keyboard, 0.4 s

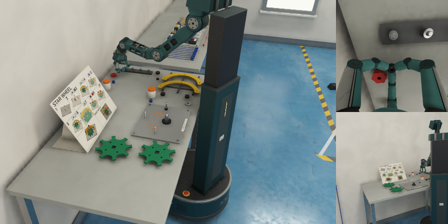R -312 1029 2030, 0 100 0, 70 0 -71, 15, tips 0 -17 135, 13 8 135, -13 7 135. Base. Camera 1053, 1 56 83, 100 -2 0

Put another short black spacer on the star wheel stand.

> d14 r21 s84 q1 l1 x14
